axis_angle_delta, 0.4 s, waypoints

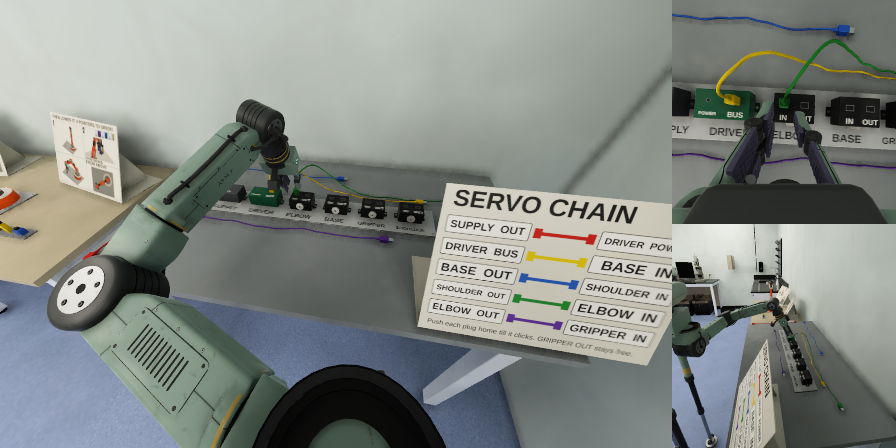R 788 211 107, 45 -1 -89, 0 -100 1, 25. Base. Camera 237 10 500, 71 9 -70, 12 -99 0

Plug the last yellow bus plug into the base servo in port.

position: 0.0 -1.2 4.0; rotation: -0.65 -0.01 0.76 8.1; gripper: 3.0
base: 0.0 0.0 0.0
